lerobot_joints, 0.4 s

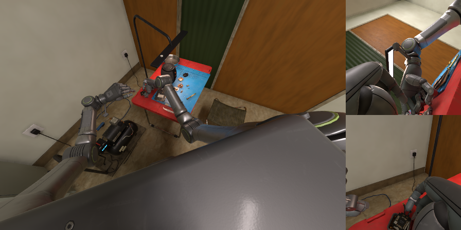R joints 30 -5 81 16 -65 23, 743 -17 10, 3 55 -84, 100 -4 0, 25, tips 20 26 128, 20 86 130, 8 52 88, -11 48 78, -25 46 71. L joints 34 10 57 103 -75 -111, 721 60 60, 36 -76 -54, 16 62 -77, 11, tips 18 -35 148, 18 -77 150, 7 -52 88, -12 -48 78, -26 -46 71. Torso joints 380. Camera 119 -22 654, 49 -18 -85, -33 -94 0
{"right_j1.pos": 30.4, "right_j2.pos": -5.5, "right_j3.pos": 81.1, "right_j4.pos": 16.0, "right_j5.pos": -65.2, "right_j6.pos": 23.2, "right_grip.pos": 22, "right_thumb_x.pos": 19.7, "right_thumb_y.pos": 25.7, "right_thumb_z.pos": 128.2, "right_index_x.pos": 19.5, "right_index_y.pos": 85.6, "right_index_z.pos": 130.0, "right_middle_x.pos": 7.7, "right_middle_y.pos": 51.6, "right_middle_z.pos": 87.8, "right_ring_x.pos": -11.4, "right_ring_y.pos": 48.0, "right_ring_z.pos": 78.2, "right_little_x.pos": -25.0, "right_little_y.pos": 46.2, "right_little_z.pos": 71.0, "left_j1.pos": 34.4, "left_j2.pos": 10.3, "left_j3.pos": 56.7, "left_j4.pos": 103.4, "left_j5.pos": -74.9, "left_j6.pos": -110.7, "left_grip.pos": 10, "left_thumb_x.pos": 17.7, "left_thumb_y.pos": -35.3, "left_thumb_z.pos": 148.4, "left_index_x.pos": 18.4, "left_index_y.pos": -77.1, "left_index_z.pos": 150.0, "left_middle_x.pos": 7.3, "left_middle_y.pos": -51.7, "left_middle_z.pos": 88.3, "left_ring_x.pos": -11.6, "left_ring_y.pos": -48.0, "left_ring_z.pos": 78.3, "left_little_x.pos": -25.6, "left_little_y.pos": -46.3, "left_little_z.pos": 70.7, "t1.pos": 380.3}

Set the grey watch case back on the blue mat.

{"right_j1.pos": 31.4, "right_j2.pos": -4.7, "right_j3.pos": 79.7, "right_j4.pos": 16.3, "right_j5.pos": -64.5, "right_j6.pos": 23.9, "right_grip.pos": 22, "right_thumb_x.pos": 19.7, "right_thumb_y.pos": 25.4, "right_thumb_z.pos": 128.2, "right_index_x.pos": 19.3, "right_index_y.pos": 85.2, "right_index_z.pos": 130.0, "right_middle_x.pos": 7.7, "right_middle_y.pos": 51.5, "right_middle_z.pos": 87.7, "right_ring_x.pos": -11.5, "right_ring_y.pos": 47.9, "right_ring_z.pos": 78.4, "right_little_x.pos": -24.7, "right_little_y.pos": 46.3, "right_little_z.pos": 71.1, "left_j1.pos": 34.4, "left_j2.pos": 10.3, "left_j3.pos": 56.7, "left_j4.pos": 103.4, "left_j5.pos": -74.9, "left_j6.pos": -110.7, "left_grip.pos": 10, "left_thumb_x.pos": 17.9, "left_thumb_y.pos": -35.4, "left_thumb_z.pos": 148.5, "left_index_x.pos": 18.4, "left_index_y.pos": -76.9, "left_index_z.pos": 150.0, "left_middle_x.pos": 7.3, "left_middle_y.pos": -52.3, "left_middle_z.pos": 87.6, "left_ring_x.pos": -11.6, "left_ring_y.pos": -48.5, "left_ring_z.pos": 77.8, "left_little_x.pos": -25.0, "left_little_y.pos": -46.6, "left_little_z.pos": 70.4, "t1.pos": 380.3}
